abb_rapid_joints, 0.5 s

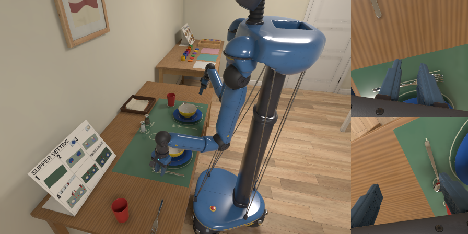R joints 59 1 117 8 -106 -44, 301 -531 901, 22 -11 -97, 22 97 -6, 92. L joints 29 -2 114 1 -107 -141, 393 387 869, 10 4 -99, 92 -38 8, 27. Torso joints 701. Base. Camera 126 1085 1719, 21 -80 -56, -97 -25 -1
T_ROB_R: MoveAbsJ [59.4,0.6,117.2,8.1,-105.9,-44.3], vmax, fine, tool0;
T_ROB_R: g_MoveTo 92.0;
T_ROB_L: MoveAbsJ [29.3,-1.5,114.5,0.9,-107.0,-141.3], vmax, fine, tool0;
T_ROB_L: g_MoveTo 27.5;
Set_torso [700.6];
Set_base [0.0,0.0,0.0];

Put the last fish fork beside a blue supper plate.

T_ROB_R: MoveAbsJ [59.4,0.6,117.3,8.0,-105.9,-44.3], vmax, fine, tool0;
T_ROB_L: MoveAbsJ [43.7,5.4,102.3,0.2,-104.8,-139.5], vmax, fine, tool0;
T_ROB_L: g_MoveTo 31.9;
Set_base [0.2,0.1,0.0];
